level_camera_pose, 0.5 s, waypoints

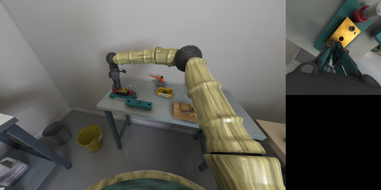R -211 444 676, 0 100 0, 18 0 -98, 6. Camera 1384, 0 62 79, 100 0 0
R447611419500600500518500402006

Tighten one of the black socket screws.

R447611419500600500514500401014
